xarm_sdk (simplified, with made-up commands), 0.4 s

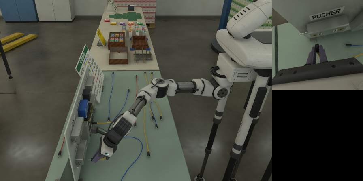R 911 366 130, 57 0 -82, 1 -100 1, 12. Base. Camera 763 1075 939, -4 -85 -53, -100 4 1
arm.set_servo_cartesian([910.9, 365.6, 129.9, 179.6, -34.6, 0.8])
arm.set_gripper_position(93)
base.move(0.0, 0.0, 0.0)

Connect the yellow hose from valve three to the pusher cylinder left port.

arm.set_servo_cartesian([917.0, 366.1, 131.9, 179.4, -35.0, 0.9])
arm.set_gripper_position(0)
